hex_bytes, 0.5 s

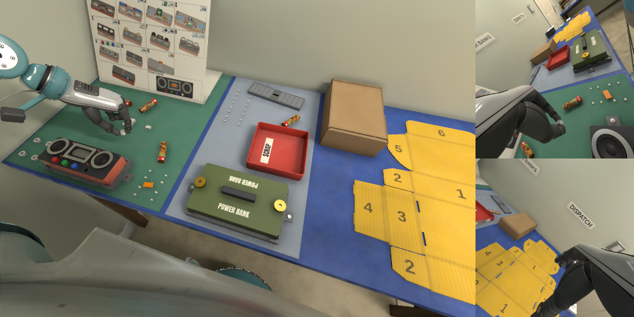R 500 156 1, 0 100 0, 31 0 95, 96, tips 15 -12 123, 21 106 124, 4 106 125. L -292 377 330, -3 100 -2, -94 -3 -34, 1, tips 15 -36 124, 16 -58 126, 7 -45 63. Base. Head 18 57. Camera 469, 0 84 54, 100 0 0

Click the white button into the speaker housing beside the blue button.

800800800800800800000800800800800800800800800800A1EB798418077DABEFFEC800800800800800800800800800800800800800800
